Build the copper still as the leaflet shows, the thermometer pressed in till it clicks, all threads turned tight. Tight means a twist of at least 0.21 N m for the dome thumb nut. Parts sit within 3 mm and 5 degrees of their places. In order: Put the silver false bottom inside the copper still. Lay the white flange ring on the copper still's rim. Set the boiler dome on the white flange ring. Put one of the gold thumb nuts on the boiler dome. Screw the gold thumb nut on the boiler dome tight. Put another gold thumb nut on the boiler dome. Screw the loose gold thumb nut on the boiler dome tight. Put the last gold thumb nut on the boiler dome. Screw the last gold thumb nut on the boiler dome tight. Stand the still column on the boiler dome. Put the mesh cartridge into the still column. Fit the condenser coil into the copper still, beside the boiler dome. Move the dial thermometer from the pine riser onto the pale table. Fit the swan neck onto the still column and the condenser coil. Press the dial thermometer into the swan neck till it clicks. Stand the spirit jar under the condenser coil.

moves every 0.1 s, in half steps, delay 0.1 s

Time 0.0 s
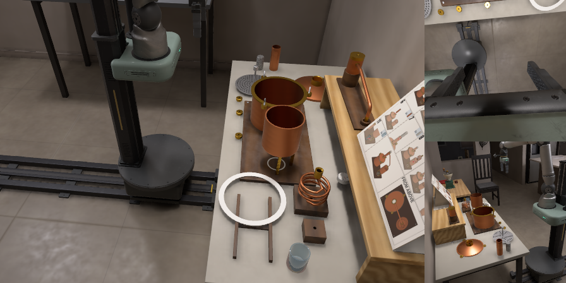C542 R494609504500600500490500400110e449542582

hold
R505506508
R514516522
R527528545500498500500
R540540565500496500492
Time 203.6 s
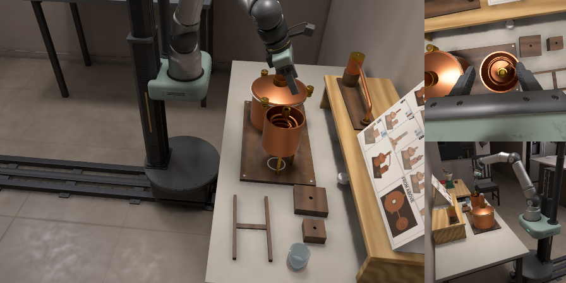C542 R565636470546589498485506401070e495574550

R520512506516536499500
R520512506516540499500
R522514505518542498500e504500502
R524514508519544497500e504502499
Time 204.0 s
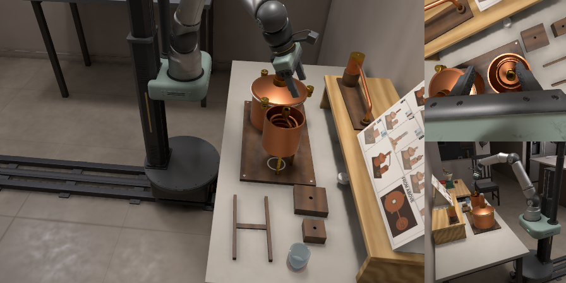C542 R569639470546589496459517410070e498574551

R525516505521548496500e508502502
R528516510521552496500e509502503
R527518509524554496500e509500503
R528516510526556495500e512502504
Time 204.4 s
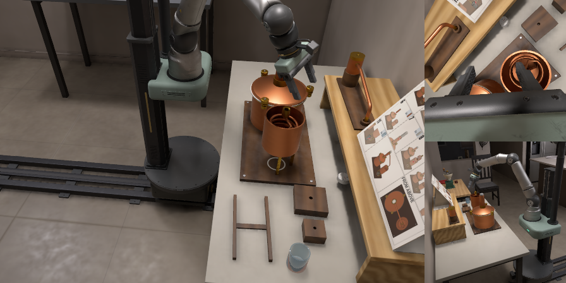C542 R574643472546589493431531435070e499575551

R529518512524558494500e513502506
R529520512526558492500e512502507
R529518512526558492500e512500504
R529518512526560492500e512500507
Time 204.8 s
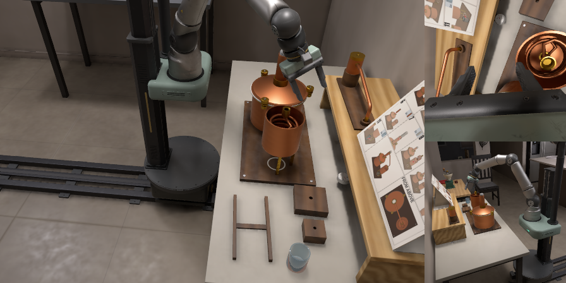C542 R582647475547588490412545483070e503575552

R529518515527560490500e512502507
R529518515527560490500e512502507
R529516515527558490500e512502507
R528516517527556490500e512502507
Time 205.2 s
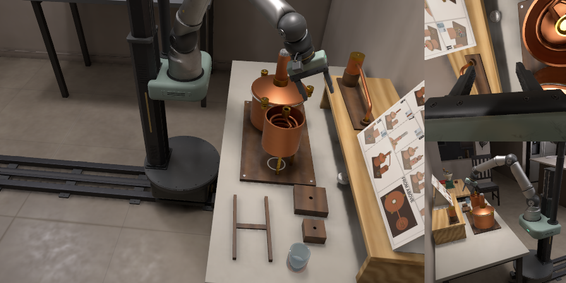C542 R587651477547587487417549526070e505575553

R527516516526556488500e512502507
R526514514526554488500e512500507
R524514515524550489500e510500505
R521512515524548489500e509500506
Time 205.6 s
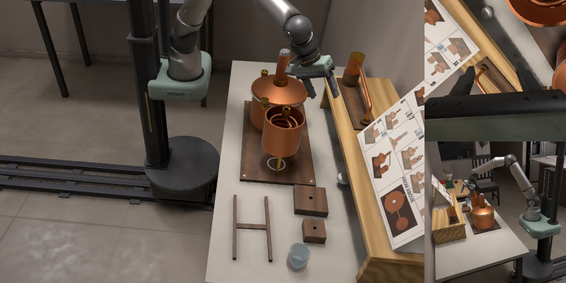C542 R593654481548586484441546566070e508576555

R521512515521546489500e507502507
R519512514521542489500e507502507
R519510514520538490500e509500506
R516510513518536491500e508500505
